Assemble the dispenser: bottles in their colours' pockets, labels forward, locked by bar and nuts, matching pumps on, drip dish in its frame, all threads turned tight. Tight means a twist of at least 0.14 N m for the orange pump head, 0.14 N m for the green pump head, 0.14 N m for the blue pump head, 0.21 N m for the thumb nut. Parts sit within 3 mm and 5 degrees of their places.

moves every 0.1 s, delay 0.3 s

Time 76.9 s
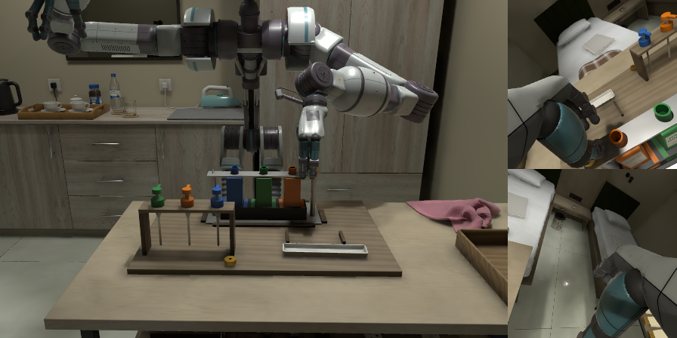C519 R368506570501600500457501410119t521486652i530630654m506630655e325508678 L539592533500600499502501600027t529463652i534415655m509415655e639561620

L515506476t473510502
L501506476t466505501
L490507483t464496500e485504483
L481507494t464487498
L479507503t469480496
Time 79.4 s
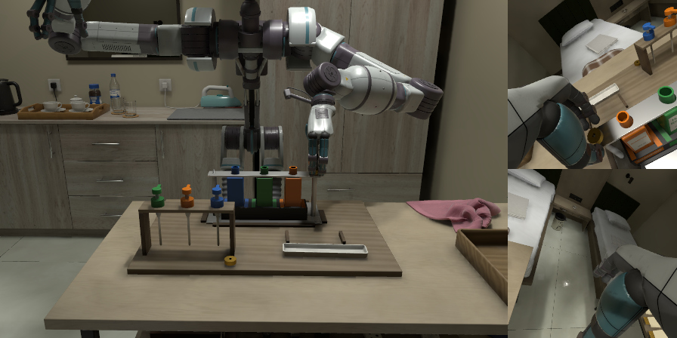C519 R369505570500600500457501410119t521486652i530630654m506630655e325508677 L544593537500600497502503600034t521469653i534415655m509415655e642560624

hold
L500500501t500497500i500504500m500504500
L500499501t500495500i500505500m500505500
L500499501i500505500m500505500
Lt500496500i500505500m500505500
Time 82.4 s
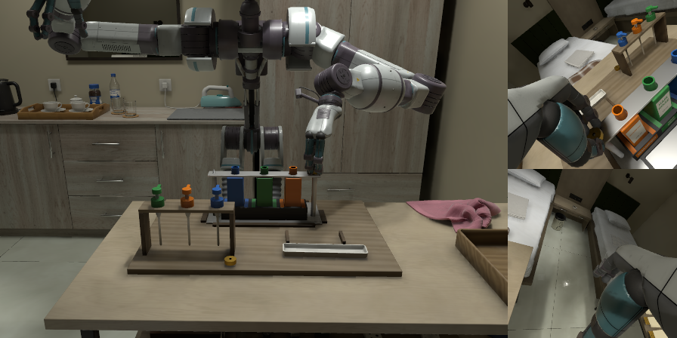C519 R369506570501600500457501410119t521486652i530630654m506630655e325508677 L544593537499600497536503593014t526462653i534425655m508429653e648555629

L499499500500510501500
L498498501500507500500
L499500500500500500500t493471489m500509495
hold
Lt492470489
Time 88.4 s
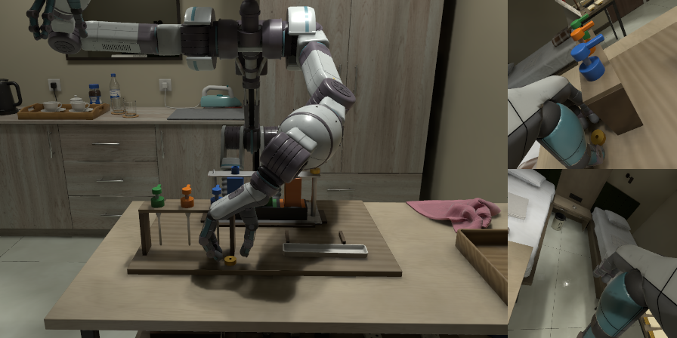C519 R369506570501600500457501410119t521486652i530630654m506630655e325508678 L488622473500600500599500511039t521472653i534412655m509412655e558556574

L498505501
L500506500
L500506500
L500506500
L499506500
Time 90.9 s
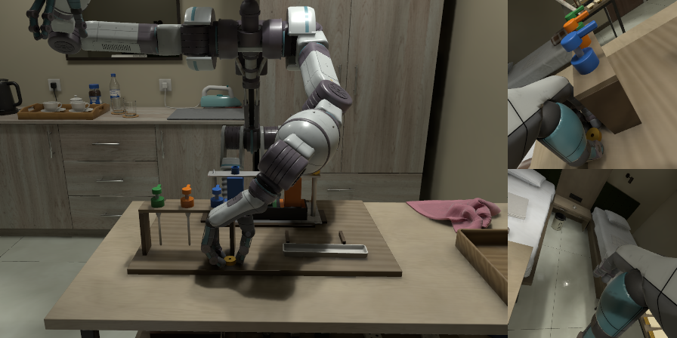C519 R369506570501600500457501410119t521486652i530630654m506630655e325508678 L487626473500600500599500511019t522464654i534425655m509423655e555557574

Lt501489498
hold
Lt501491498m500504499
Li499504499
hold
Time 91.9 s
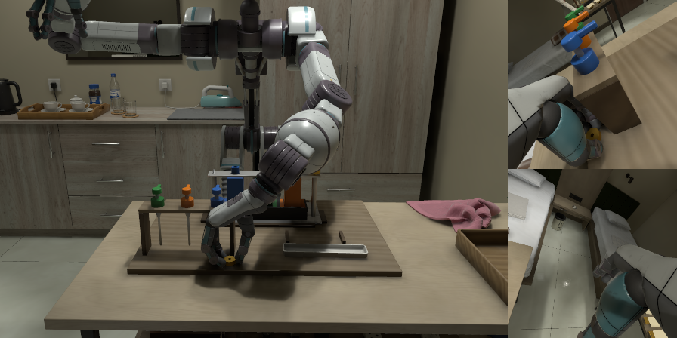C519 R369506570501600500457501410119t521486652i530630654m506630655e325508678 L487625473500600500599500511018t521463653i534426655m509423655e557557574

L499430501t501489497i499506498m500506498e516471493
L499433505500498500500t501488497
L495440518501492500500
L494450530501485500500
L492466542500479500500
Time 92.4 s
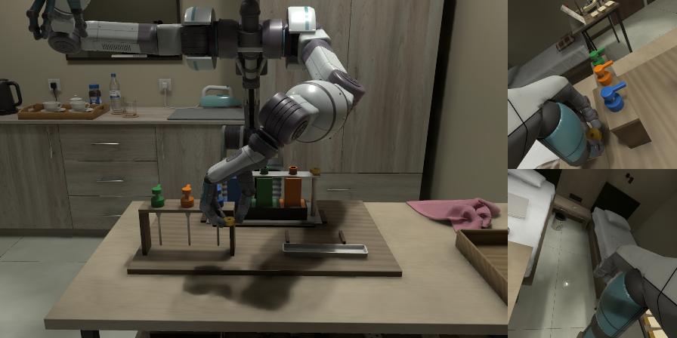C519 R369506570501600500457501410119t521486652i530630654m506630655e325508678 L487594474500600500599500511017t522463653i534426655m509423654e566545571

L490480550500475501500e545517517
L488492556501473501500e533532521
L486498559501470501500e524534521
L485503562501468501500
L484507565501467500500
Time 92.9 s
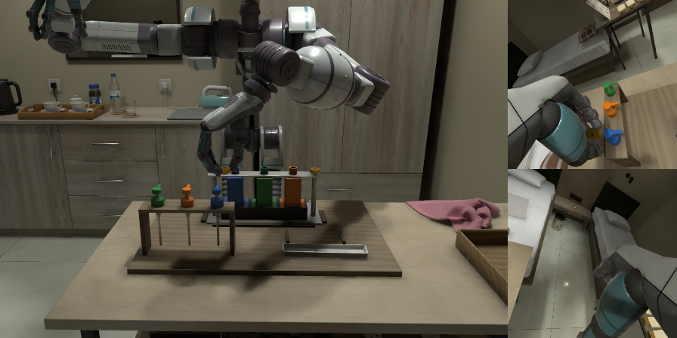C519 R369506570501600500457501410119t521486652i530630654m506630655e325508678 L483575496501600499588500548017t522463653i534426655m509423654e588551578

L484512567501466500500
L484518565500467500500
L486524556500472500500
L490528538501481499500
L495526520502490499500
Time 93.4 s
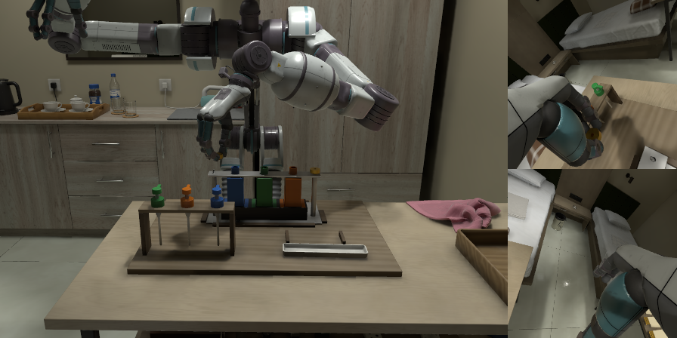C519 R369506570501600500457501410119t521486652i530630654m506630655e325508678 L476578525500600499551501586017t522463653i534426655m509423654e592565586

L498516507501496499500
hold
hold
hold
L500501499501500500500
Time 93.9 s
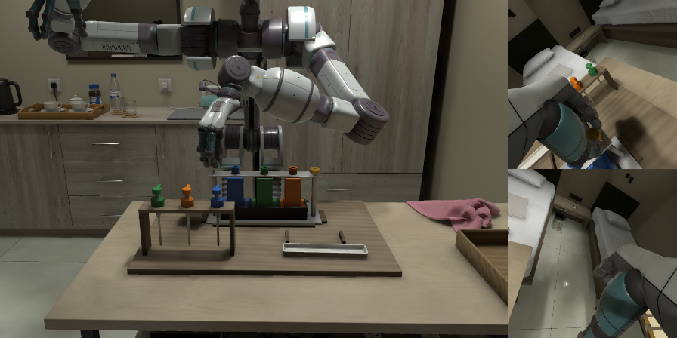C519 R369506570501600500457501410119t521486652i530630654m506630655e325508678 L473589539500600499528501596017t522463653i534426655m509423654e588573589

L500502498
L500504498501499500500
L500505499
L500506500e502499500
L500506500
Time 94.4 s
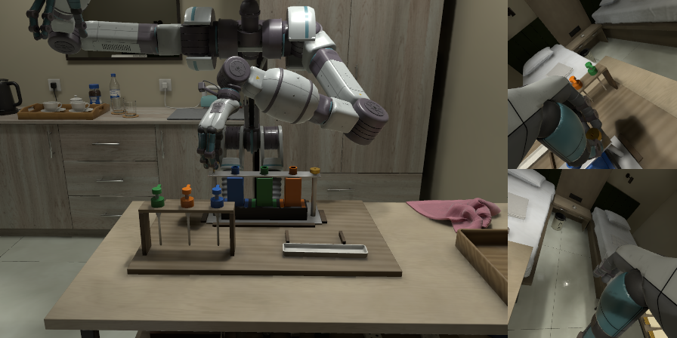C519 R369506570501600500457501410119t521486652i530630654m506630655e325508678 L473589539500600500528500596017t522463653i534426655m509423654e588573589

L500506500
L500506500
L501505500
L500500500
hold
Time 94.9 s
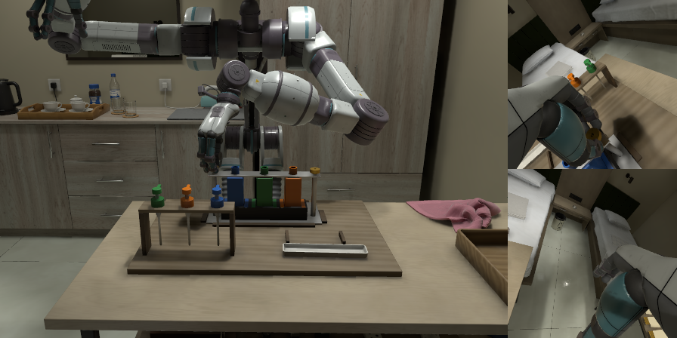C519 R369506570501600500457501410119t521486652i530630654m506630655e325508678 L473592539500600500528500596017t522463653i534426655m509423654e588574589

hold
hold
hold
hold
L501500500t500493499i499504499m500503499
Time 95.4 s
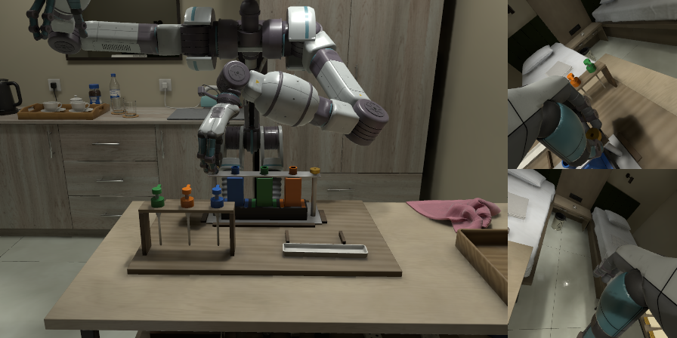C519 R369506570501600500457501410119t521486652i530630654m506630655e325508678 L473592539500600500528500596017t522463653i534426655m509423654e588574589

L501499500t500499500i500501500m500501500
Lt500501500i500499500m500499500
L500500500
Lt500501500i500499500m500499500
Li500499500m500499500
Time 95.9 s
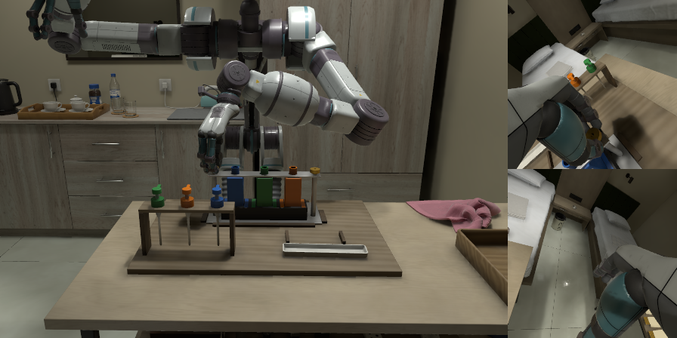C519 R369506570501600500457501410119t521486652i530630654m506630655e325508678 L473592539500600500528500596019t522464654i534425655m509423655e588573589

Lt500504500i500496500m500496500
Lt500507499i500489499m500491499
Lt500506499i499490499m500493499
Lt500502500i499494500m500497500
hold
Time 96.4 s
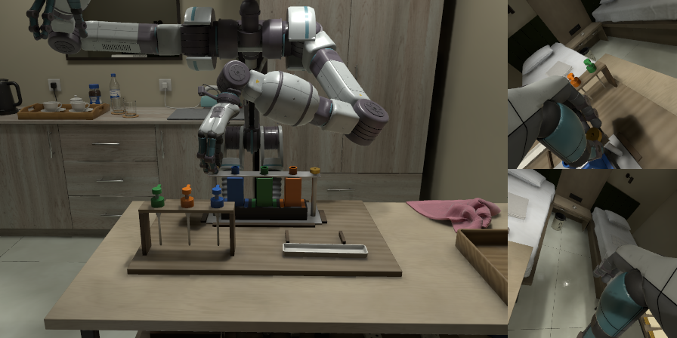C519 R369506570501600500457501410119t521486652i530630654m506630655e325508678 L473592539500600500528500596028t522468653i534421655m509418655e588574589

L500501497499500499500
L501502492
L507502484
L511501477
L504500472t499496499
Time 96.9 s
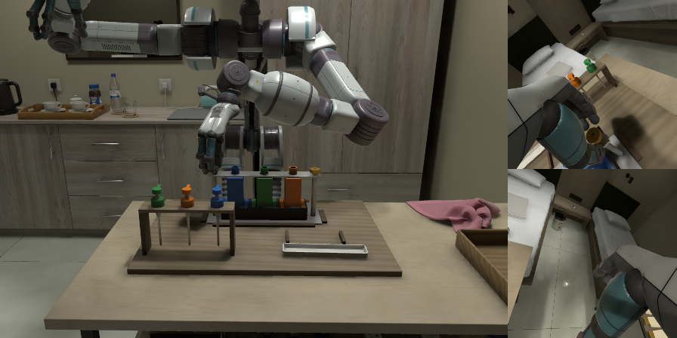C519 R369506570501600500457501410119t521486652i530630654m506630655e325508678 L473592538501600500528500596035t522470653i533414655m509415654e588573589

L491500473t500493499
L478500486t501492499e480496490
L472500502t503493499e479499492
L479500518t503497500e487504498
L492500527t504501501e498507503
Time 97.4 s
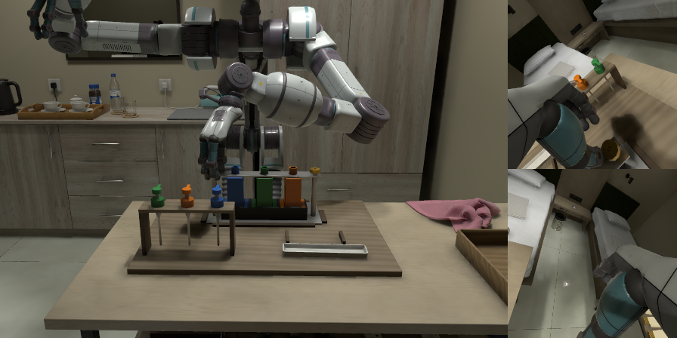C519 R369505570500600500457501410119t521486652i530630654m506630655e325508678 L474592526501600500528500596036t519471653i533414655m509415654e585571587

L510501525t503505501e513506508
L522501516t500509502e522503510
L527501499t495512502e523499508
L524501484t490513502e518496504
L511501473t489505500e504495498
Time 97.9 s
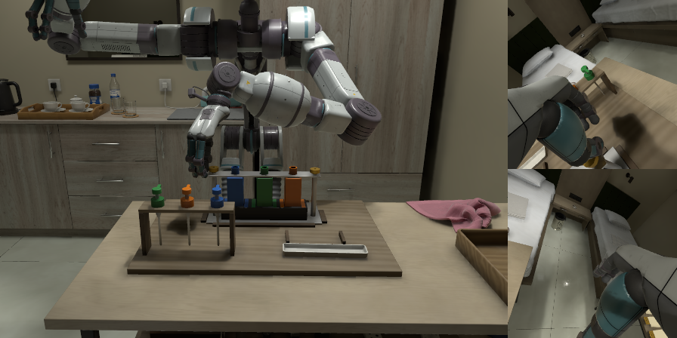C519 R368506570501600500457501410119t521486652i530630654m506630655e325508678 L469592535501600499528501596024t530459652i533415655m509415654e585573588

L494501471t489494499e490494493
L478501484t494490499e479497491
L472500500t498489499e478501492
L478499518t502491499e486505498
L491500528t506497500e498507503
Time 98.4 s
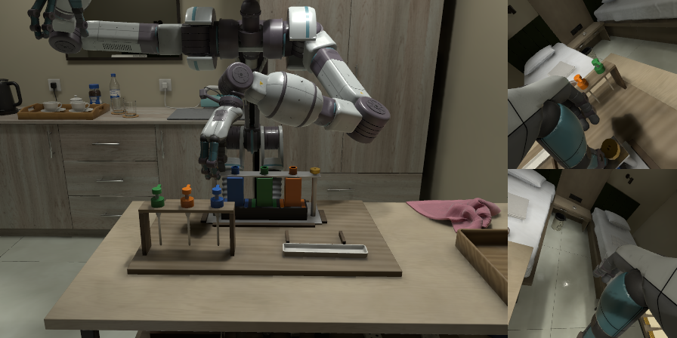C519 R370505569500600500457500410119t521486652i530630654m506630655e325508678 L474592527501600500528500596042t517478654i533415655m509415654e585571587

L509500527t507504501e512506508
L522502518t505512503e522505510
L526501502t501523506e523500508
L523500489t493533508e517496504
L511500481t487539508e504495499
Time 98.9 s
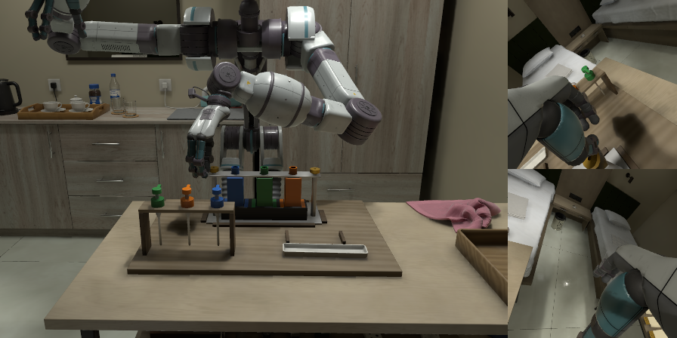C519 R368506569501600501457501410119t521486652i530630654m506630655e325508678 L469592534501600499528501596011t526446647i533415655m509415654e585573588

L496503481501500500500t486540506e491497495
L481503492t488536503e482500493
L474503504t495522501e479502494
L478502519t501514501e486505498
L489501529t510510502e497507503
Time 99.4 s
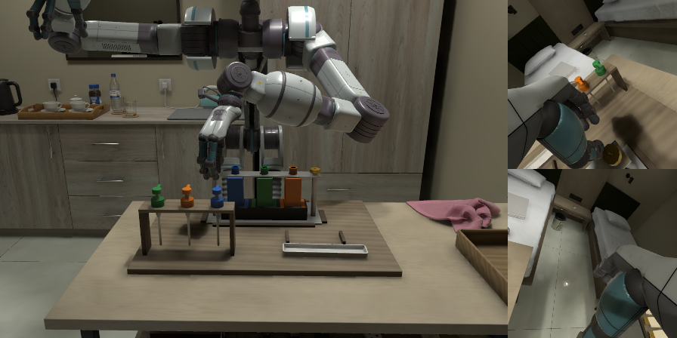C519 R369505570500600500457501410119t521486652i530630654m506630655e325508678 L474592526500600500527500596039t518475653i533415655m509415654e585571587

L504501531t519511503e509508507
L515501524t524512504e518506510
L519501504t526501503
L518499484t508488500
L506501474t501485499
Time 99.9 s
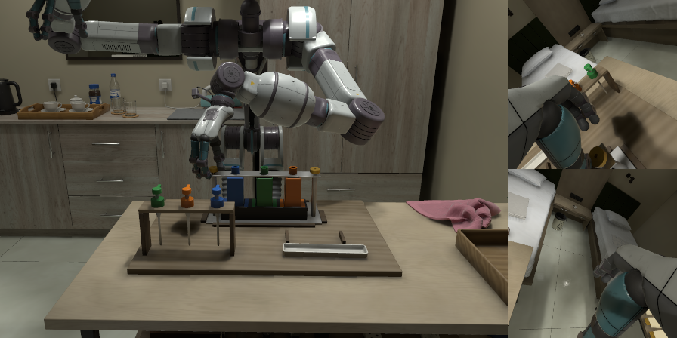C519 R369506569500600501457501410119t521486652i530630654m506630655e325508678 L471592534500600500529500596051t511486653i533415655m509415654e587573588

L491501475t496486499
L476500487t498486499
L470500503t502488499
L476500520t504492499e485503496
L490500528t505498500e498504502
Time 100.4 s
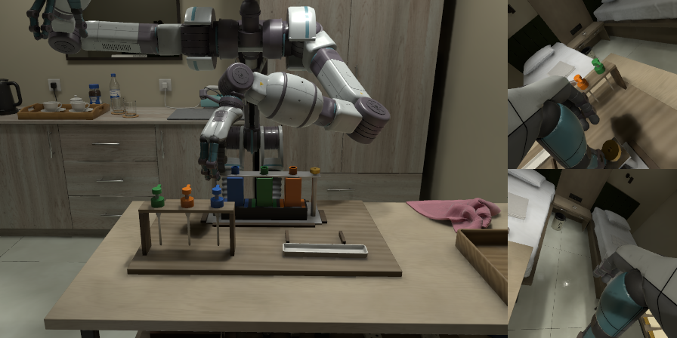C519 R369505569500600500457501410119t521486652i530630654m506630655e325508678 L474592526500600500528500596039t519475654i533415655m509415654e585571587

L510501525t503503500e513504507
L524501517t501506501
L522502512499500500500t497508501
L514502509498500500500t490510502
L506501505t490505500
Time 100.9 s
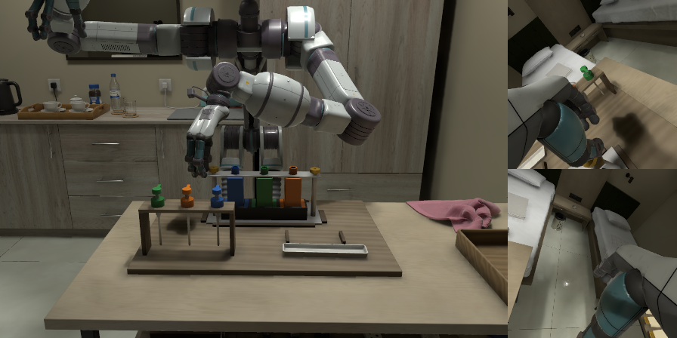C519 R368506570501600500457501410119t521486652i530630654m506630655e325508678 L470592536500600499528501596025t531461652i533415655m509415654e585573588

L501501502t495502500
L499500501500500500500t499500500
hold
L500500500t501499500
L499499497501500500500t501499500
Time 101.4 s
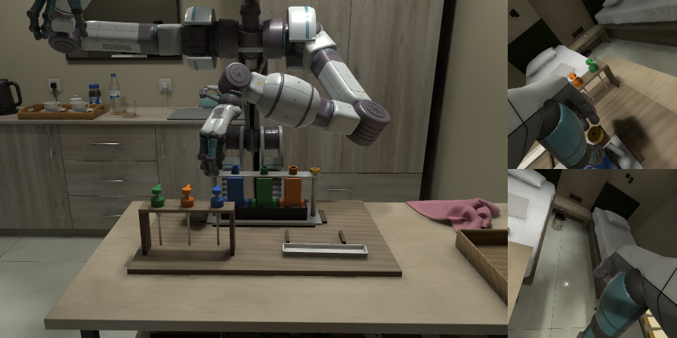C519 R369506570501600500457501410119t521486652i530630654m506630655e325508678 L474593538500600498527502596035t520471653i533415655m509415654e589574590

L499499492502500499500
L505500483502500499500
L511501476
L505500472
L491499473t500492499e489493491
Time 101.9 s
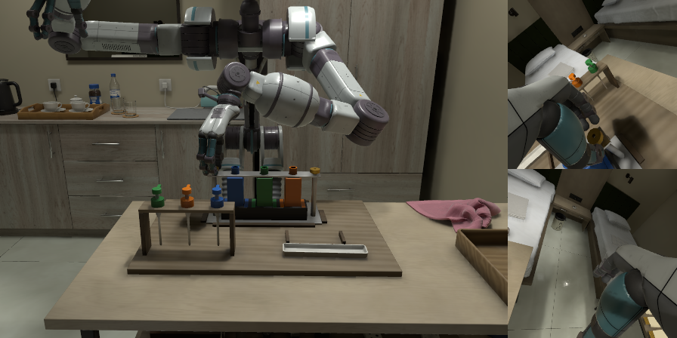C519 R369505570501600500457501410119t521486652i530630654m506630655e325508678 L473592537501600499527501596035t521471653i533415655m509415654e588573589

L478500486t502491499e480495490
L473500501t504492499e479500493
L479500518e487505498
L493500526t504501500
L511500523t501504501
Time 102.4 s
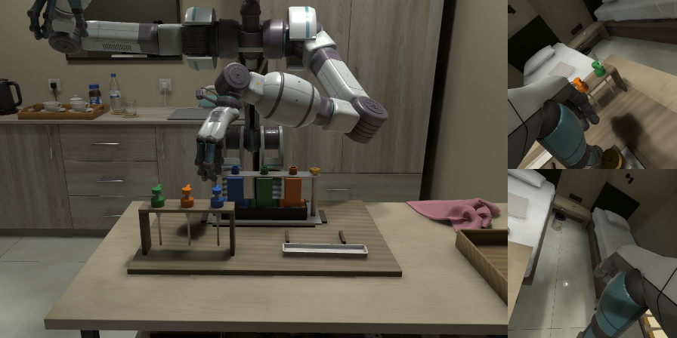C519 R369506569500600501457501410119t521486652i530630654m506630655e325508678 L471592526501600500527500596031t519467653i533415655m509415654e583571586

L523500515t499508502
L527501498t494510502
L524501483t489511502
L511502472
L494501471t489493499e491492492
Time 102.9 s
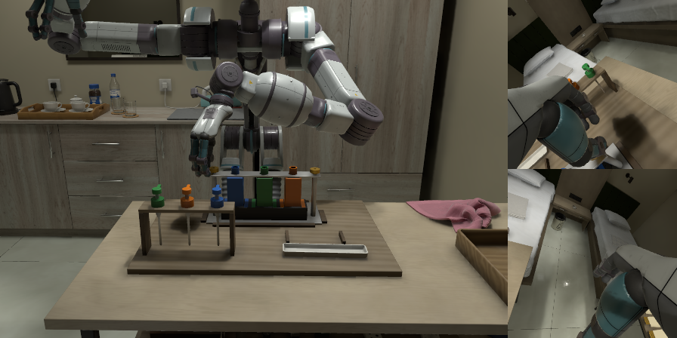C519 R368506570501600500457501410119t521486652i530630654m506630655e325508678 L471592536500600499527501596030t533465653i533415655m509415654e587573589

L478501484t495490498
L473499500t499490498
L480500518t503494499
L493499526t507499500
L510501525t507504502
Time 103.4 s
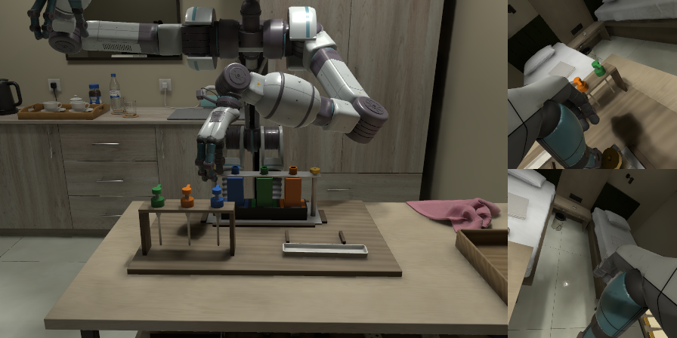C519 R369506569500600501457501410119t521486652i530630654m506630655e325508677 L470593527501600500527500596033t513468652i533415655m509415654e583571586

L522501517t505513504
L529501504t498521505e527498509
L531501490t489524505e525494506
L522503477t481526505e514493501
L509507471t479520503
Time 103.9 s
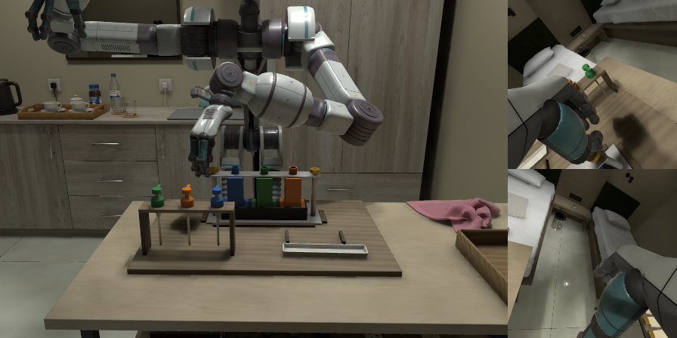C519 R368506570501600500457501410119t521486652i530630654m506630655e325508678 L470592535500600499528501596018t535453650i533415655m509415654e587573588

L490510478t484509500
L476509490t486502499
L469501505t492497499
L470498517t499493500
L483499525t507494501
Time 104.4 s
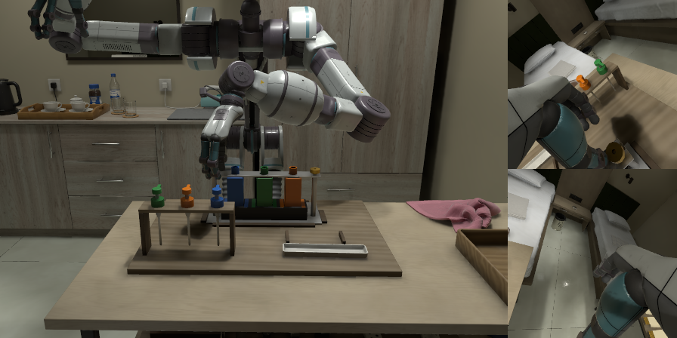C519 R370506569500600501457501410119t521486652i530630654m506630655e325508677 L474593526500600501527499596047t517483654i533415655m509415654e585571587

L496498527t515499503e503503503
L510497522t520505504
L519498514t522513506
L524500504t522519506
L522503494t522520506
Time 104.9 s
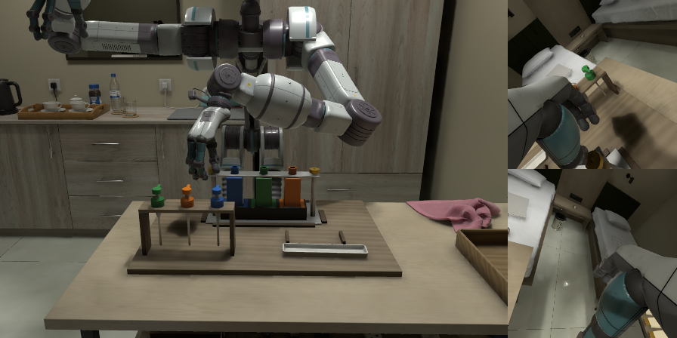C519 R369506569500600501457501410119t521486652i530630654m506630655e325508678 L469593532501600499529501596021t498456647i533415655m509415654e584572587

L512504481t522515503
L499502475t516508501
L484500481t503499500e484495490
L473500493t501491499e477497489
L466500507t502486499e474501492
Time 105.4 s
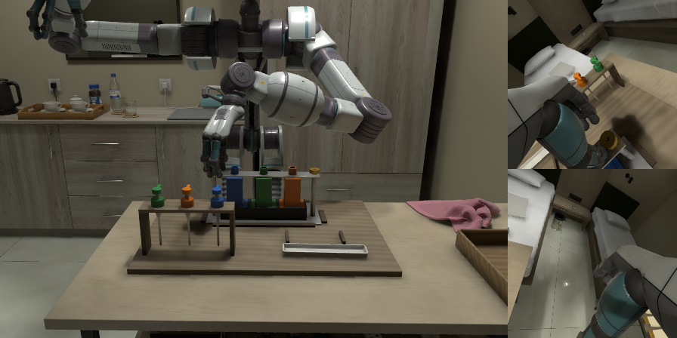C519 R369505570501600500457500410119t521486652i530630654m506630655e325508678 L477592530501600500527500596044t528479654i533415655m509415654e589572589

L468500517t508487499
L478499524t518487500
L491498527t522489501
L506498523t524502503
L523500512t514511503
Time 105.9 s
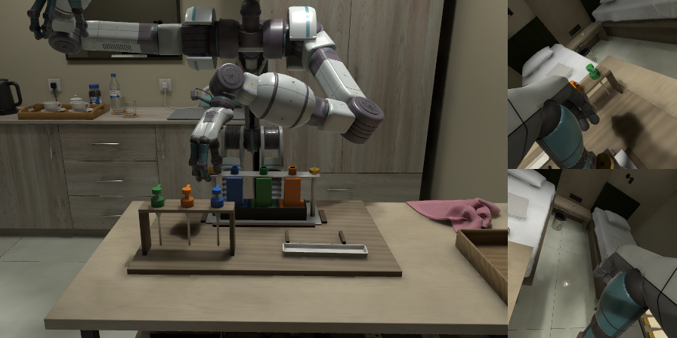C519 R370505569500600501457501410119t521486652i530630654m506630655e325508677 L469593529502600499529500596033t502469650i533415655m509415654e582572586

L531500498t508511502
L530501487t502512502e524495505
L518502477t493512502e512493500
L504504473t483508503e499494495
L488508479t480501502
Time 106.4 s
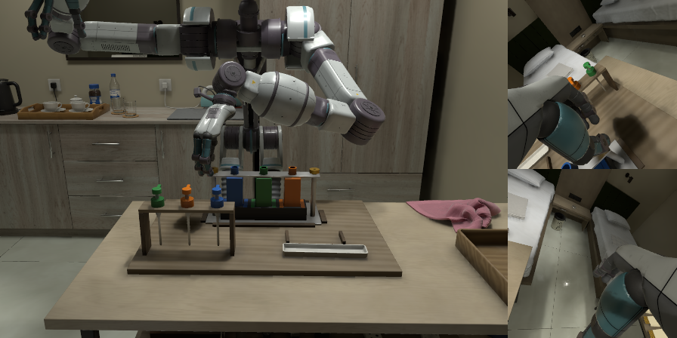C519 R368505571501600500457500410119t521486652i530630654m506630655e325508678 L473592535500600499528501596028t544464651i533415655m509415654e589573589

L478508489t478492501
L474507501t481482499
L475507510t487475498
L486507516t494471497
L499507519t503470496
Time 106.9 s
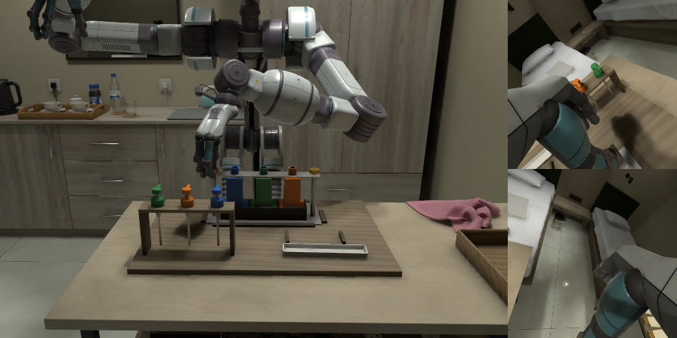C519 R369505570501600500457500410119t521486652i530630654m506630655e325508677 L470591528500600502527498596056t527491655i533415655m509415654e582571585

L514506514t509471496e520504509
L524506504t512477497e528501511
L529506493t510483497e530499511
L528506488t504488498
L520507494t497490498
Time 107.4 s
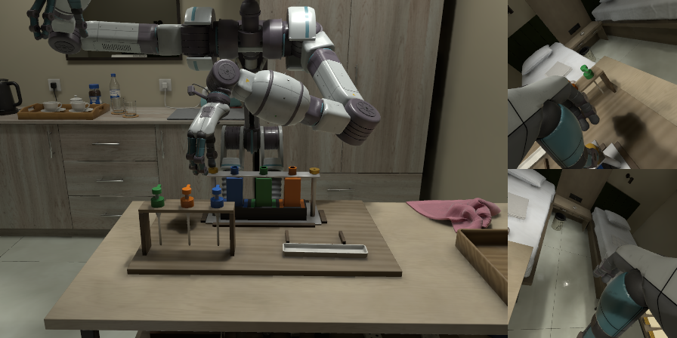C519 R369505570501600500457501410119t521486652i530630654m506630655e325508678 L469591536501600501527499596031t517467652i533415655m509415654e585572587

L508508504t493492499
L494507510498501500500t493496499
L486503512497501501500t496502500
L487502509497500501500t499506501
Lt503508502
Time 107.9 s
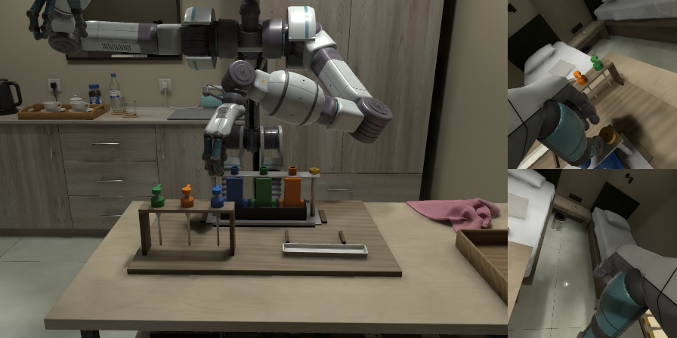C519 R369506570501600500457501410119t521486652i530630654m506630655e325508678 L477592536500600500527500596020t522455651i533415655m509415654e591573590

Lt506508502
Lt506507502
Lt503506501
Lt501504501
hold
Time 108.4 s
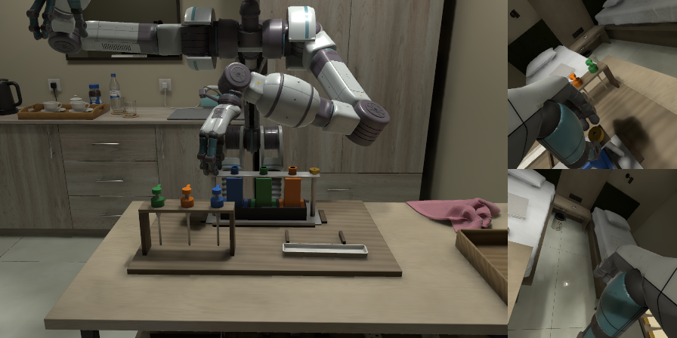C519 R369506570501600500457501410119t521486652i530630654m506630655e325508678 L473593538499600497527503596029t520465652i533415655m509415654e589575590

L501500501
Lt499500500
hold
hold
L499500499t500496500i500504500m500503500
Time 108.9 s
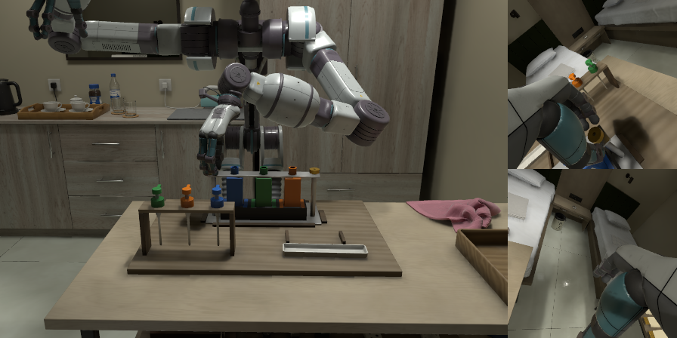C519 R369505570501600500457501410119t521486652i530630654m506630655e325508678 L474593539499600497527503596034t522470653i533415655m509415654e589575591

L497499499t500494500i500506500m500505500
L497500499m500505500
L499501500t500495500i500506500m500505500
Lt500501500i500506500m500505500
Lt500501500i500506500m500505500
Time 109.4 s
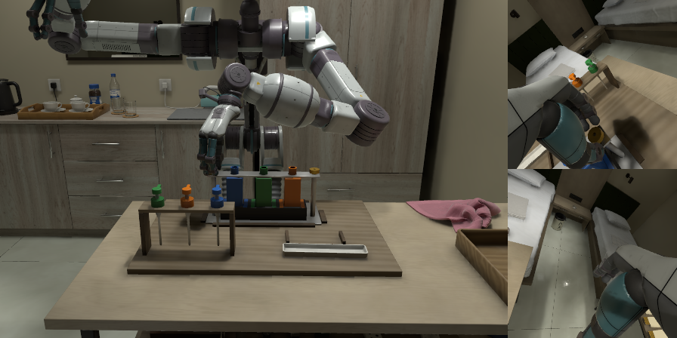C519 R369506570501600500457501410119t521486652i530630654m506630655e325508678 L473592538499600497527503596026t521466653i533419655m509418655e589574590

Li500501500m500505500
Lm500505500
Li500500499m500505500
Lt501493499i500505499m500502499
Lt502482495i499510497m500506496
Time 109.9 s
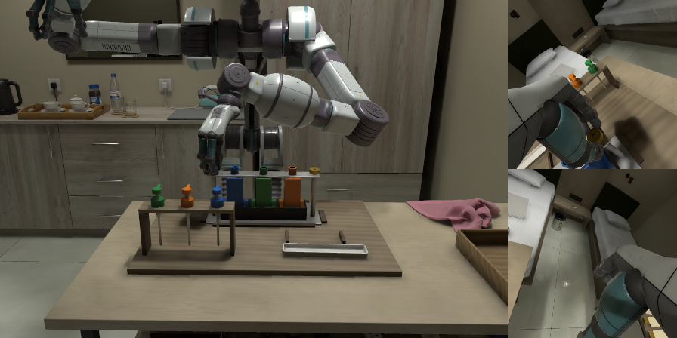C519 R369506570501600500457501410119t521486652i530630654m506630655e325508678 L473593538499600497527503596021t521466654i534424655m509426655e589575590

Lt503472491i498515495m499511493
Lt503471490i497515495m499513494
Lt502478493i498512496m499510496
hold
Lt503475492i497514495m500511495
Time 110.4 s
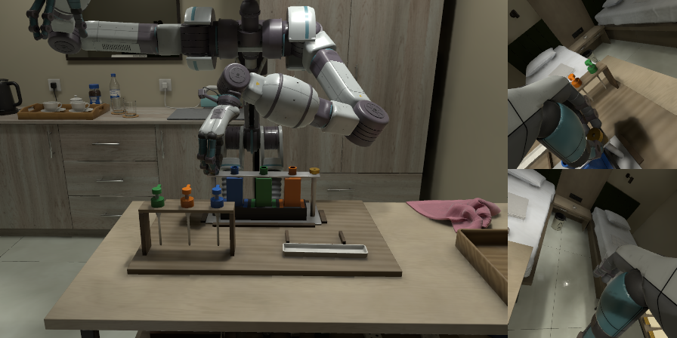C519 R369506570501600500457501410119t521486652i530630654m506630655e325508678 L473593538499600497527503596016t521463653i534425655m509428654e589575590

Lt503478494i497512496m500510496
L499499499
Lt503478493
hold
Lt504474491i498513495m499510494
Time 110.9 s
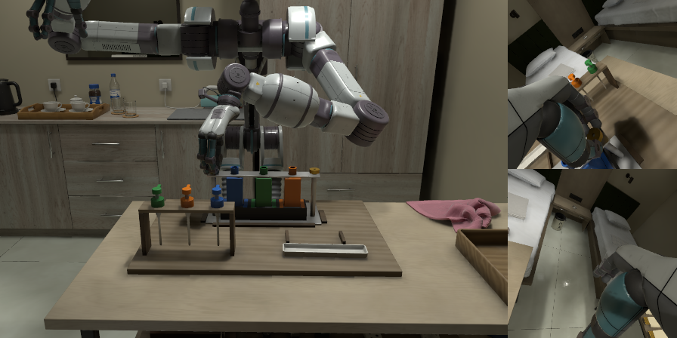C519 R369506570501600500457501410119t521486652i530630654m506630655e325508678 L473593538499600497527503596016t521463653i534425655m509428654e589575590

Lt503476492i498512496m499510495
L500499500500504500500t504471490i497515495m499512494
L500499500500511500500t504468488i497516494m499513494
L500499499500516500500t504471490i497515495m499512495
L500499499500518500500t502476492i498513495m500509496e516490500
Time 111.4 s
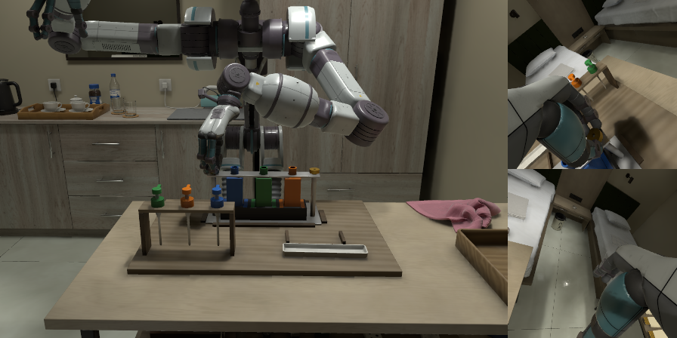C519 R369506570501600500457501410119t521486652i530630654m506630655e325508678 L473593538499600497528503596016t521463653i534426654m509428654e589574590

L500499499500518500500t502473491i497514495m500510495
L500499499500518500500t501470489i497516494m500511495
L500499499500519501500t500469488
L500499500500519501500t498469488i497517493
L500499500501519501500
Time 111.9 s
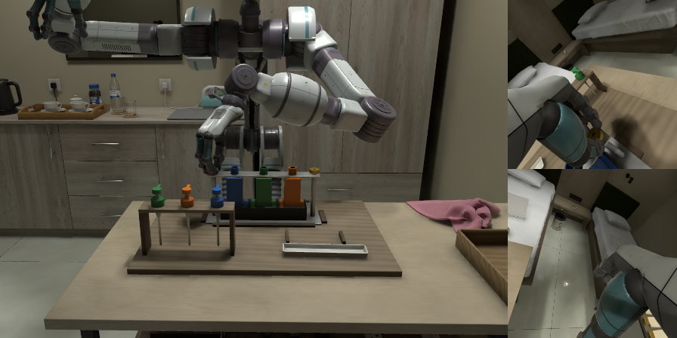C519 R369506570501600500457501410119t521486652i530630654m506630655e325508678 L473593538500600497556503583014t525463653i534426655m508430653e596571591

L499499500501519500500
L499499500500516500500
L499499500500511501500t495470489
L500499500500508501500
L500499500500507500500
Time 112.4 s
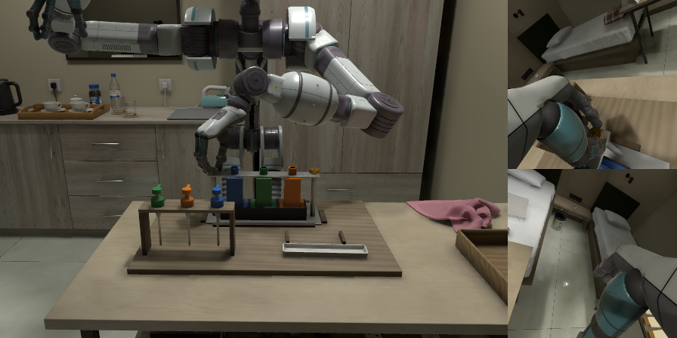C519 R369506570501600500457501410119t521486652i530630654m506630655e325508678 L473593538499600498578502563014t526462653i535426655m508430654e600567591

L499499500500507500500
L500500500500499500500t493470488m500509495
hold
hold
Lt492470488
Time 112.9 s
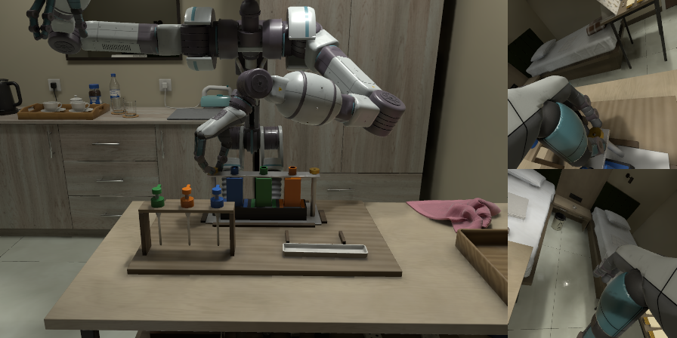C519 R369506570501600500457501410119t521486652i530630654m506630655e325508678 L473593538498600498584503554013t527462653i535425655m508431653e601567591

hold
L499500500500502500500
L498499500500505500500t491470489m500509496
L498499500501509500500
L498498500501510501500t490470488m500508496
